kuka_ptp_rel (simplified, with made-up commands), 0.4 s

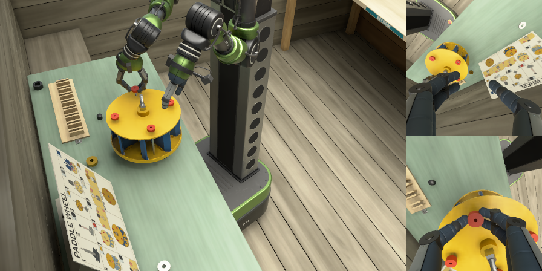R joints -43 -10 111 -37 -91 -107, 367 -41 205, -3 1 -100, -83 56 3, 17, tips 0 -17 144, 12 17 146, -12 18 146. L joints 22 0 140 10 -97 -160, 446 300 429, 17 -29 -94, 87 50 0, 51, tips 0 35 145, 12 -34 146, -12 -33 147. Torso joints 816. Base. Camera 978 1082 1230, -45 -54 -71, -77 64 -1

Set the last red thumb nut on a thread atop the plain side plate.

R: PTP_REL {A1 0.13, A2 -0.12, A3 -1.23, A4 0.03, A5 1.15, A6 0.72}
R: GRIP(2.8)
L: GRIP(52.0)
